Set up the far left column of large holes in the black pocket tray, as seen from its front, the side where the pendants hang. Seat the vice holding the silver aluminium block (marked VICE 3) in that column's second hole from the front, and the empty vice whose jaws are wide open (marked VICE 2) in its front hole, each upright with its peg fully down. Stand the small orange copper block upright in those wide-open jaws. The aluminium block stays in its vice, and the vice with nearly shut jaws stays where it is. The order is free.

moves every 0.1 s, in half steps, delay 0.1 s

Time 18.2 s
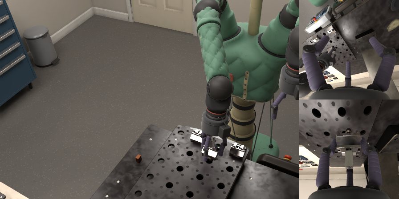C541 R533731435486596477599514496061e542652535 L584682431500600500585500448102e627616508

R566536501
R537538502
R516530503
R504516505
hold
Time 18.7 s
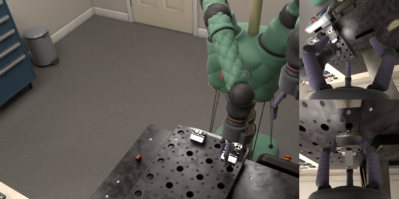C541 R545739434486596477599514496061e547656533 L584682431500600500585500448102e627616508

hold
R499494504
hold
R499496504
R499502504
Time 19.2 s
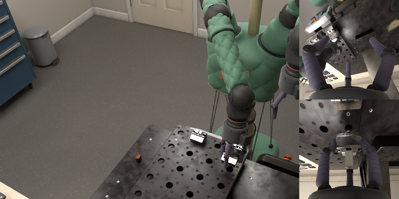C541 R545740434486596477599514496061e547657533 L585682431500600500585500448102e627616509

R501512504
R501526504
R499536504
R499538504
R499536504
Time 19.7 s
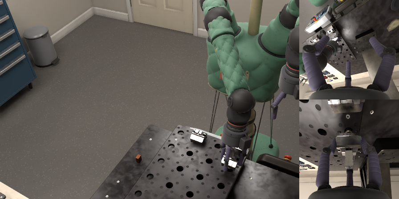C541 R545746434486596477599514496061e547661532 L585682431500600500585500448102e627616509

R499526504
R500520506
hold
hold
hold
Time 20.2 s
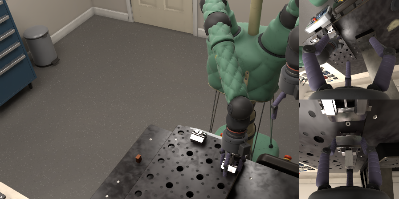C541 R545751434486596477599514496061e547663531 L585682431500600500585500448102e627616509

R499496503
R499494503
R501494502500494500500
R501494502498492501500
R501492504498500501500
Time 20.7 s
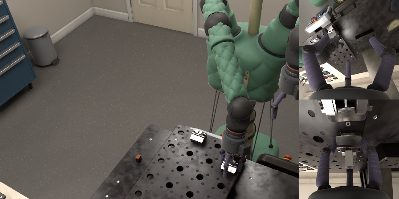C541 R545752434486596476599514498061e547664531 L585682431500600500585500448102e627616508

R503492508500510500500
R502492510500514500500
hold
R501492508499498498500
R502492510502488499500
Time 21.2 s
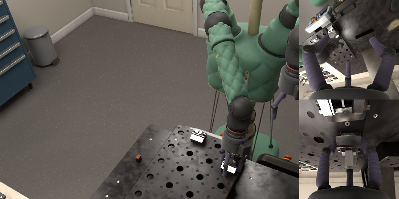C541 R545752434485596476599514494061e547663532 L584682431500600500585500448102e627616509

R499492509
R498494507502496499500
R496494506502508499500
R496494506502514499500
R497494503500508500500
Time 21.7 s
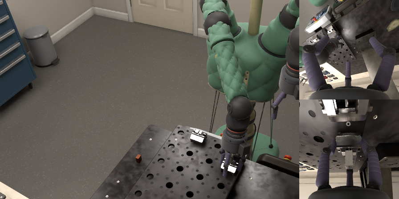C541 R545751434485596477599514494061e547663531 L585682431500600500585500448102e627616509

R501494502500498500500
R503494503500494500500
R504496505
R502496506500498500500
hold
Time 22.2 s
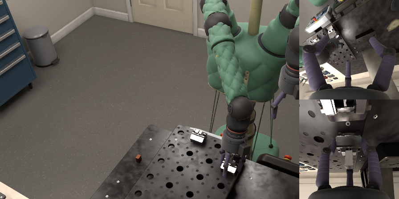C541 R545752434485596477599514495061e547664531 L585682431500600500585500448102e627616509

hold
R499498504500500500519
hold
hold
hold
hold
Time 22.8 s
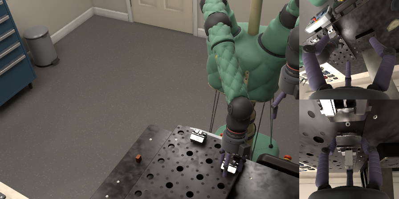C541 R545752434485596477599514496077e547664531 L585682431500600500585500448102e627616508

hold
R500494506
R500478506
R498456505
R493424505
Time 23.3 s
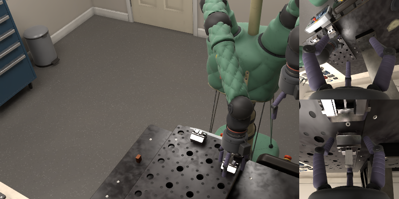C541 R545749434485596477599514496080e547662532 L585682431500600500585500448102e627616508

R486400507501500497488
R461392516
R433404526503500497482
R400442536504500499500
R383480540506502498484
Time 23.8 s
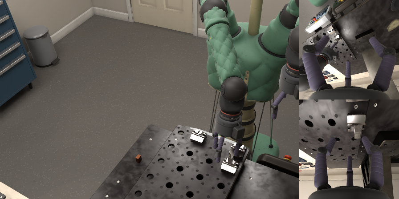C541 R535730437487597478599513496063e541649537 L585682431500600500585500448102e627616508

R373508544
R371518544504502499488
R371520544504500499500
R372520546503500497490
R371520544
